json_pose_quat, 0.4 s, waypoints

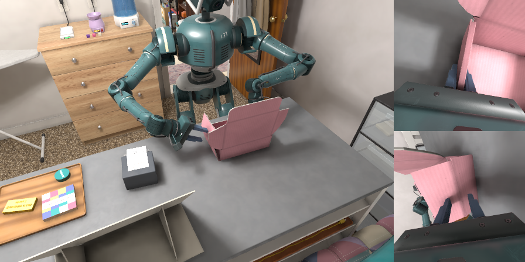R 504 -157 90, -8 85 -52, 3 -52 -86, 40. L 489 115 23, 48 3 -88, 8 -100 1, 12. Base. Camera 1260 -352 805, -73 17 -66, 25 97 -3
{"right": {"position": [0.504, -0.157, 0.090], "rotation": [0.490, -0.871, -0.033, 0.025], "gripper": 0.040}, "left": {"position": [0.489, 0.115, 0.023], "rotation": [0.007, -0.968, -0.038, -0.249], "gripper": 0.012}, "base": [0.000, 0.000, 0.000]}

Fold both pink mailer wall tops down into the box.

{"right": {"position": [0.503, -0.119, 0.085], "rotation": [0.470, -0.882, -0.022, 0.001], "gripper": 0.043}, "left": {"position": [0.491, 0.115, 0.016], "rotation": [0.012, -0.966, -0.040, -0.256]}}
